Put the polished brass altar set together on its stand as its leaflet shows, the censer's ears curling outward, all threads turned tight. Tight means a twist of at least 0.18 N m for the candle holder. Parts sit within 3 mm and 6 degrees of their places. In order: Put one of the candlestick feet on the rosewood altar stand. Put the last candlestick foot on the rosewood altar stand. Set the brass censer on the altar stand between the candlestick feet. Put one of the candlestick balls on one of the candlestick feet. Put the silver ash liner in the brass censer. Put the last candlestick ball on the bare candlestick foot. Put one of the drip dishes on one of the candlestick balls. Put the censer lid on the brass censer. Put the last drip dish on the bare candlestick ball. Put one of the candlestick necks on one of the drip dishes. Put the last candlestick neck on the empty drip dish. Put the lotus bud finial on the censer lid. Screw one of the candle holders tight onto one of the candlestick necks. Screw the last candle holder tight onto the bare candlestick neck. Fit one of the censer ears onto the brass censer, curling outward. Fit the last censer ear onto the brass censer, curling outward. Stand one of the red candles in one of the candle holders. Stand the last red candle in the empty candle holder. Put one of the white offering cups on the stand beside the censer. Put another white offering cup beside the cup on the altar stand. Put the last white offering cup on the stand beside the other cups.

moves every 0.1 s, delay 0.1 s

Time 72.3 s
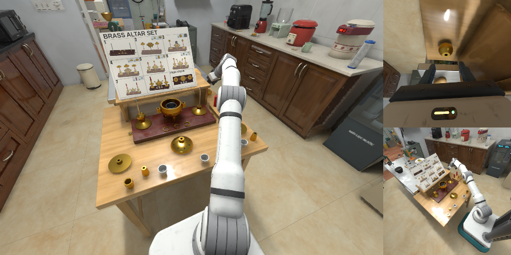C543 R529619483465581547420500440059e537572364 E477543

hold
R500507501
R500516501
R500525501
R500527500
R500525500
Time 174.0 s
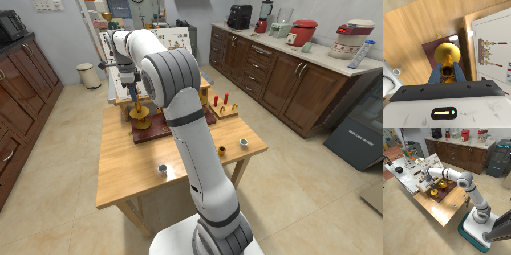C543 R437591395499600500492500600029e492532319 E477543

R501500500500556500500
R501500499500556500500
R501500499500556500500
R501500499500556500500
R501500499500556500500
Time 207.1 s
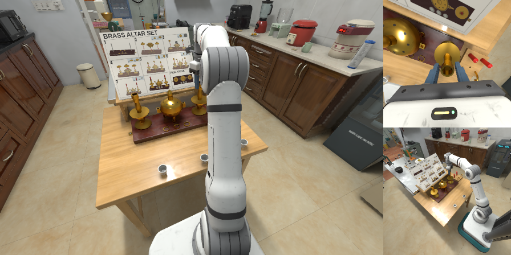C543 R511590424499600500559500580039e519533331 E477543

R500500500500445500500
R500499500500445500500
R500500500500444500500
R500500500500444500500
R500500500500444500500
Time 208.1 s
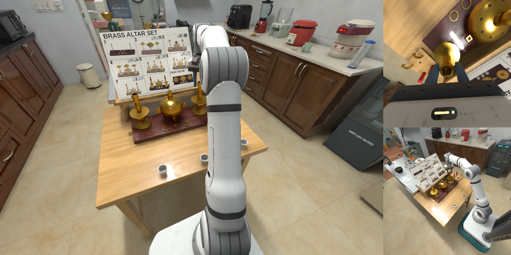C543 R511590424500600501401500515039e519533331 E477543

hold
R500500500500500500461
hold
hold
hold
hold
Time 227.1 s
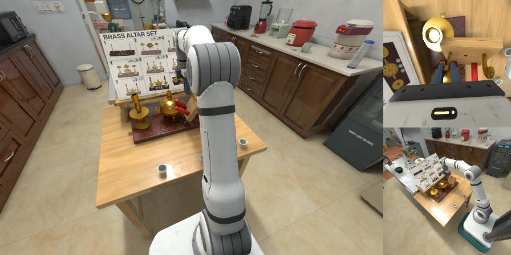C543 R494594415505600498536497407019e511530327 E477543

R489513510
hold
hold
R502502500
hold
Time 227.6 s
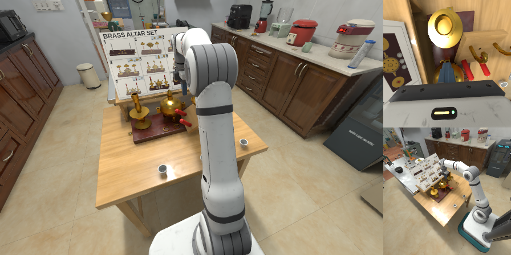C543 R492597417503600501537500407000e511531327 E477543

hold
R501499500500500500500
hold
hold
hold
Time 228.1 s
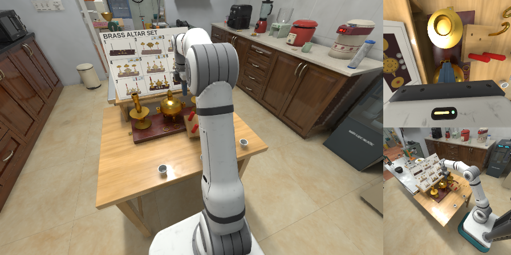C543 R492598417502600501538500407000e512530326 E477543

hold
hold
hold
hold
hold
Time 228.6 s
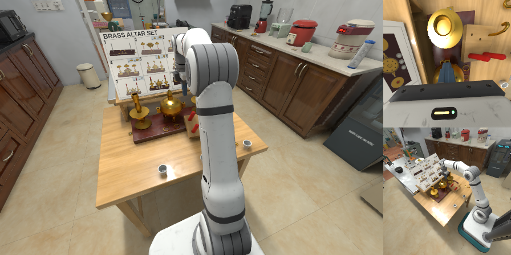C543 R492598417502600501538500407000e512530326 E477543

R500493499500497500500
R500487498499492500510
R502486495498483499500
R504491492498474498518
R505495489498469497500
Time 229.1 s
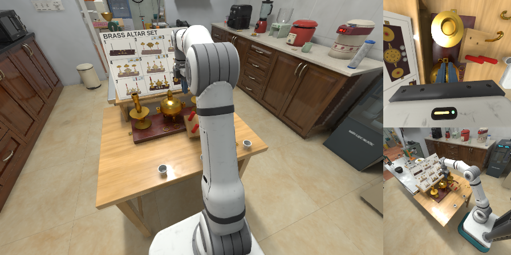C543 R493593415503600500554499416010e512530325 E477543

R505497487498468497512
R505499486498468497500
R506500485498469497510
R507500484498469497500
R507501485499468497510
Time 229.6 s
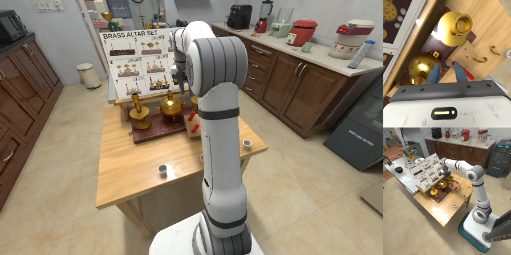C543 R496593408509600501592492461036e513526319 E477543

R506501485500468496500
R506502485500468496510
R506503484500468496500
R506503484501469497511
R506502484501469497500
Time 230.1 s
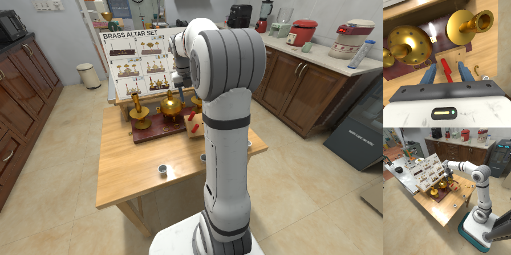C543 R499594400513599508597485519059e515522308 E477543

R506502485501468497511
R505503485502468497500
R505503485502469497510
R505503485503469497500
R505503485503468498509
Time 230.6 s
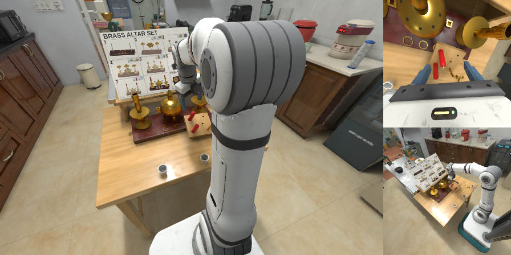C543 R502595392511598519569479569084e518518294 E477543

R505503484503468499500
R504503485503468499509
R503504486503468499500
R503505486503469499507
R503507487503469500500
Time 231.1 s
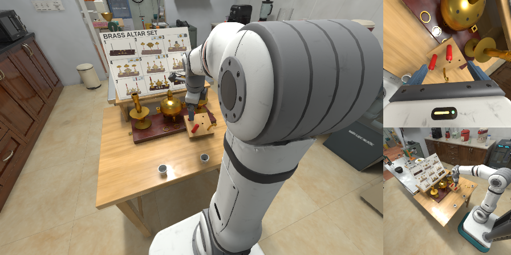C543 R504598384498596529518472594105e522516281 E477543

R502507488503469500500
R501507492503475500500
R500507495502482501500
R500504498501490501500
hold
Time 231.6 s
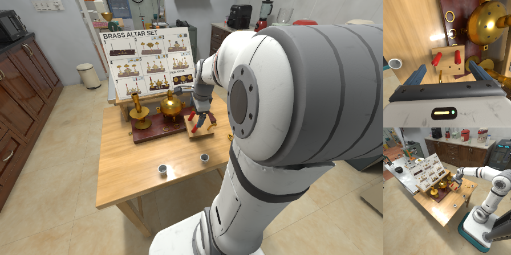C543 R505601379484594530475467591108e523515275 E477543

hold
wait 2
R499507502
R497514504
R496519506501500499500
R497521507
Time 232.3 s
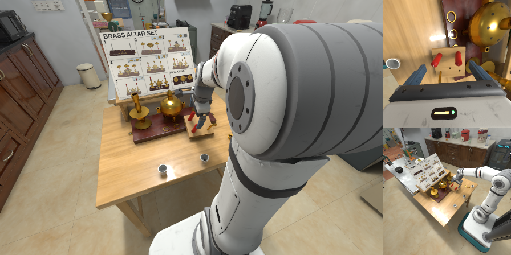C543 R504604380484594530475467591108e523515277 E477543

R496523508
R496525509
R496523510
R496521509
R497517507
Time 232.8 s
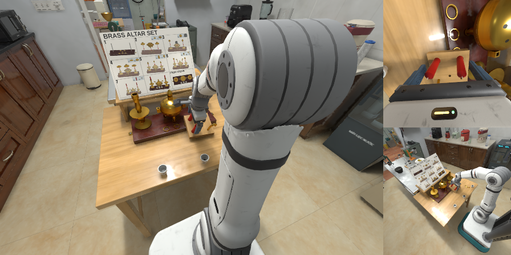C543 R502617385485594530474467591108e522516287 E477543

R498513504
R499506502
hold
R500500500
R500500500500500500494
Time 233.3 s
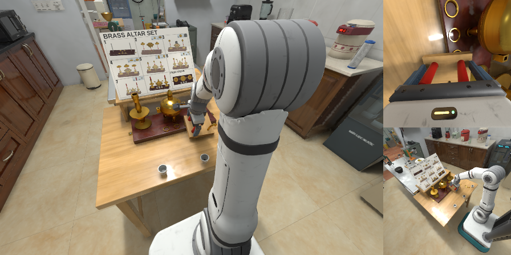C543 R501622387485594531474466591108e521517292 E477543

hold
hold
R500500500500500500494
hold
R500500500500500500494
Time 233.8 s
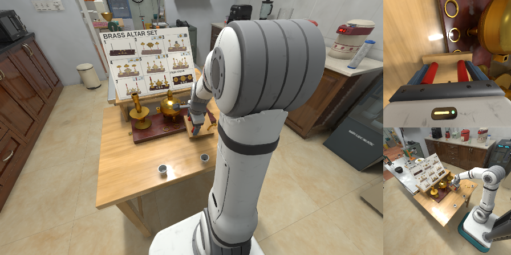C543 R501623387485594531474466591096e521517292 E477543

hold
R500500500500500500494
hold
R500500500500500500494
hold
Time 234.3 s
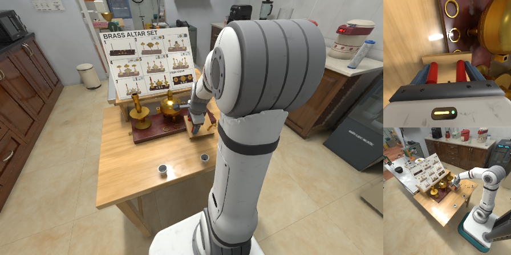C543 R501622387485594531474466591085e521517292 E477543

R500501500500500500494
hold
hold
hold
hold
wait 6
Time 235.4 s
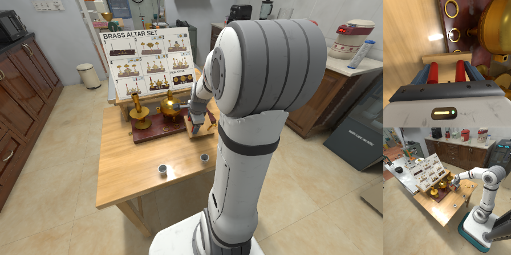C543 R501622387485594531474466591085e521517292 E477543

hold
hold
hold
hold
hold
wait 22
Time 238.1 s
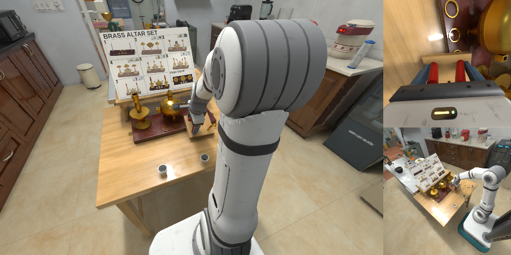C543 R501622387485594531474466591085e521517292 E477543

hold
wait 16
R500498500497500499500
R501495500494501497500
R502492500492502496500
R502491499491502496500
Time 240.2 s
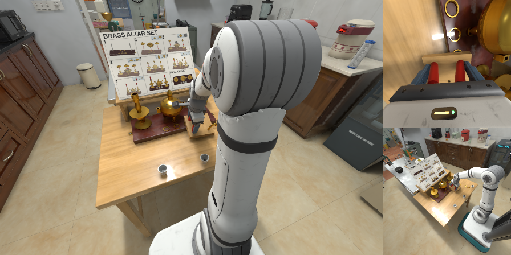C543 R501621387488596525475473593085e521517293 E477543

R502493498491502496500
R502495498490502496500
R503496498490501496500
R503496499490501497500
R503496498490502497500
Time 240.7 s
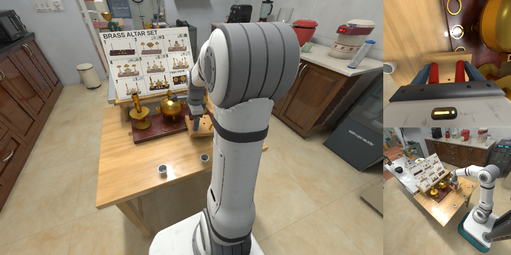C543 R503618386496600506476493597085e519519300 E477543

R503497498491502496500
R502498499
hold
hold
R500500500499501500500
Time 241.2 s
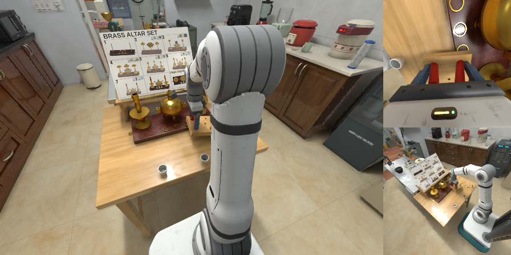C543 R504617385499600498478502597084e518520303 E477543

hold
hold
hold
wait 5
R500499500500500500504
hold
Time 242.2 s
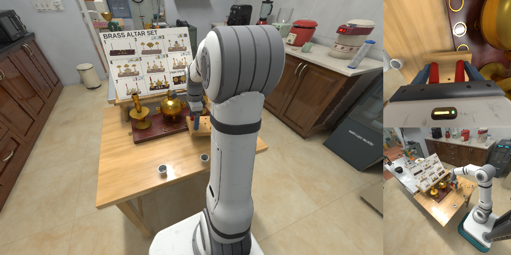C543 R504617385499600497478502598084e518520304 E477543

hold
hold
hold
hold
hold
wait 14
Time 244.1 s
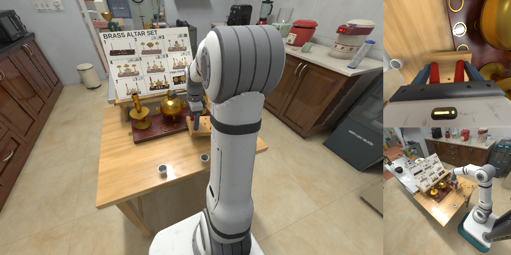C543 R504617385499600497478502598084e518520304 E477543

hold
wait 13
R500499499500500500504
hold
hold
hold
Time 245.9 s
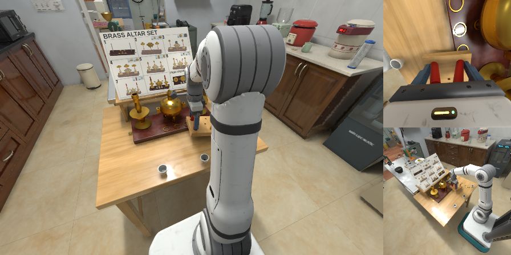C543 R504617385499600498478502598083e518520303 E477543

hold
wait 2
R500501496502498500500
R501503492505497500500
R501503489506496501500
R500503489506496501500
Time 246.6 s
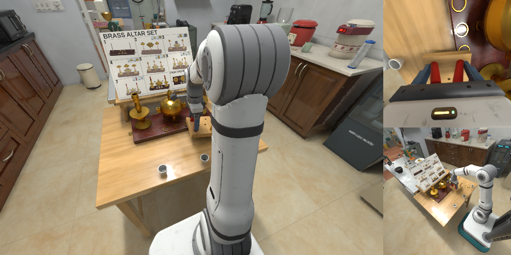C543 R504618384499600501476498597083e519519300 E477543

R500503490506496501500
R500503489505496501500
R500504489505496502500
R500504489506496501500
R501503489504497500500
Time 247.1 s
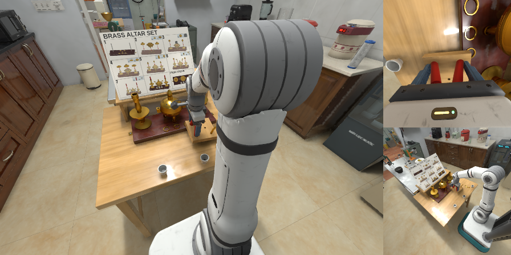C543 R504620378496599513469487594083e520517291 E477543

R501502490502498500500
R502503491500499498500
R502503492498500496500
R500505495496501495500
R498506499496501495504
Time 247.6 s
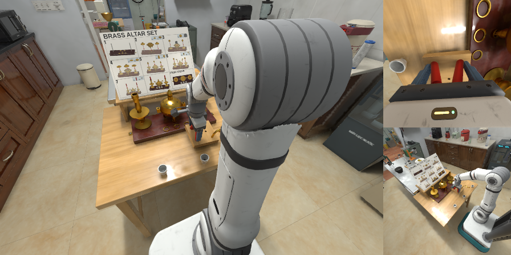C543 R505623373499599515465485593082e521516287 E477543

R498506501496500495500
R498505501496500495500
R498505502496501495500
R498506501496501494500
R498506501496500494500
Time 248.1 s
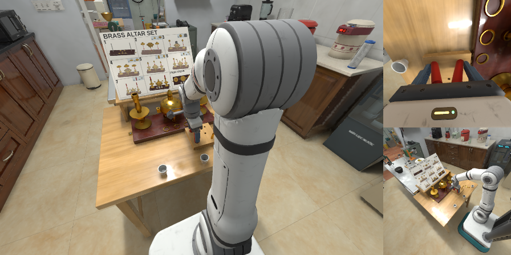C543 R504626373508599508465495594082e519517293 E477543

R499505501497500495528
hold
hold
R500501500
hold
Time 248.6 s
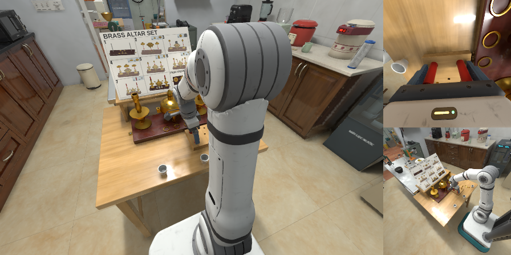C543 R503628374515599503466502594105e517518297 E477543

hold
hold
hold
hold
hold
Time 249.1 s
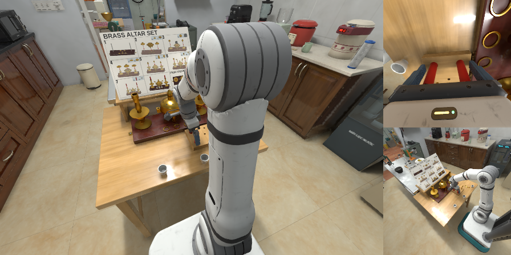C543 R503628374515599504466502594110e517518297 E477543

hold
hold
hold
R500489500499500500500
R500478500
R500468499
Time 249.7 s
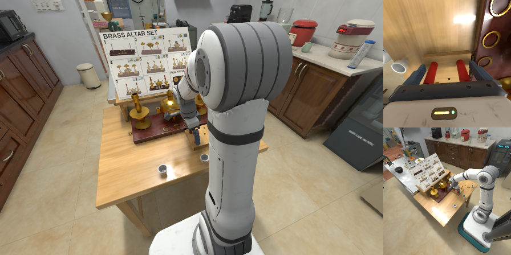C543 R503625374515599503466502594110e517518295 E477543

R500463500500500500495
R501463500500500501500
R505468499500500502463
R519477498499500504500
R534487498499499506460
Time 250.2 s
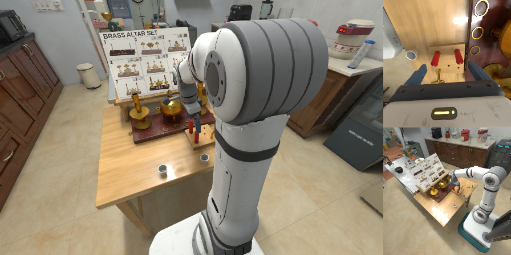C543 R504608373513599503465502594100e520516288 E477543

R545498498499499507460
R547505497498499507460
R536510497498499505460
R522513498499500503462
R509509499500500501500
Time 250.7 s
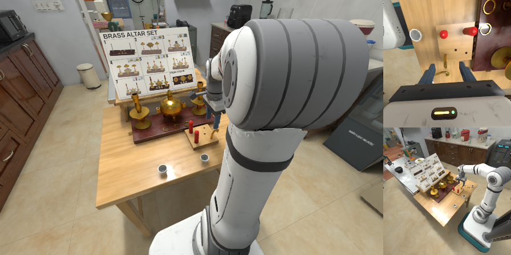C543 R525608372500600500464500593051e524516285 E477543

R503503500
hold
R500500500500500500500
hold
hold
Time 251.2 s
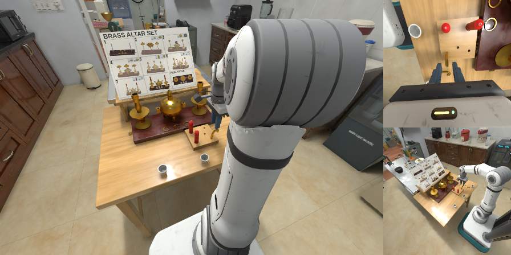C543 R527609372500600501464499593026e524516286 E477543

R500508499
R500517499
R501524499
R501527500
R500525500
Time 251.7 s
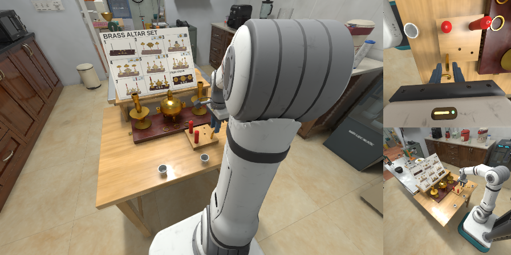C543 R527617372500600500464500593026e524516288 E477543

R500520500
R500510500
R500503500
hold
R500500499500500500474
hold
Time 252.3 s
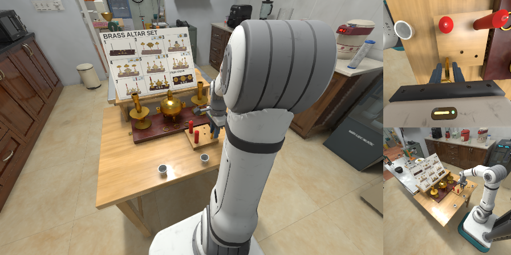C543 R527624372500600500464500593026e524517292 E477543

hold
hold
hold
hold
hold
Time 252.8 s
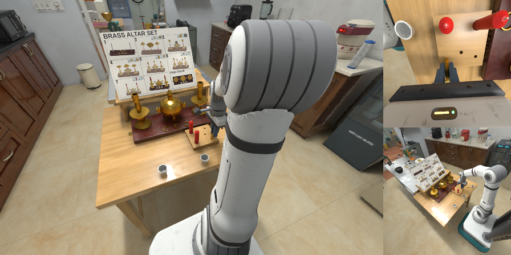C543 R527624372500600500464499593009e524517292 E477543

hold
hold
hold
hold
R500496500
R500492500
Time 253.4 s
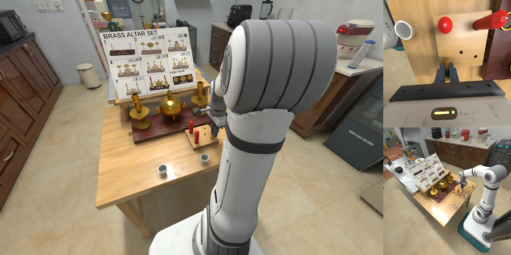C543 R527624372500600500464500593009e524517292 E477543

R500490500
R500491500
R500491500
R500491501
R500494500
